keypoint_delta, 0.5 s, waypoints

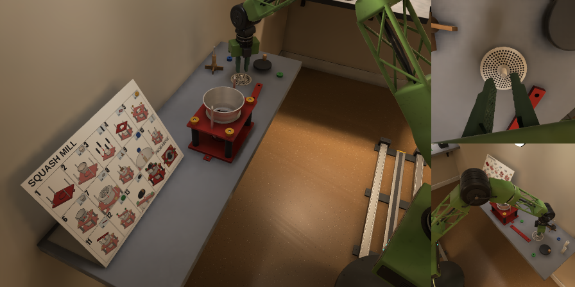R 115 813 1198, -1 100 0, 96 1 28, 24. Base. Camera 855, 1 72 70, 100 -1 0

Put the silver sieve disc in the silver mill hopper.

R499536500502500500502499500
